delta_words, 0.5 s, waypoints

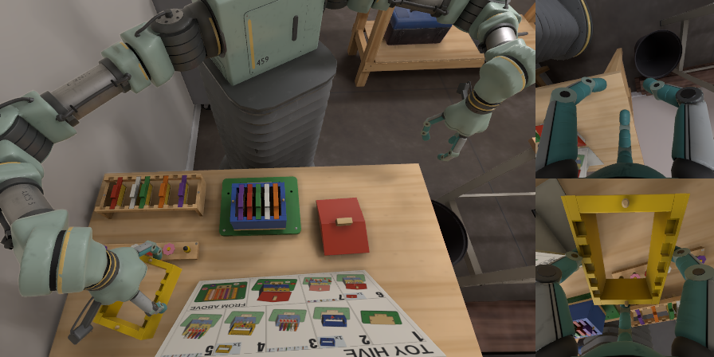R -270 563 57, -1 100 -1, -68 0 74, 107, tips 0 -64 147, 59 33 148, -45 27 147. L 454 601 410, 0 100 0, 95 0 32, 59, tips 0 38 146, 33 -19 147, -33 -19 147. Base. Camera 705, -3 89 46, 100 3 0

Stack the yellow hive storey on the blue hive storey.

R right 73 up 32 away 72 cw 24 close 15t501517501i482482501m510492499 L right 0 tipaway 0 open 1t500501500i500500500m500500500 B500500500
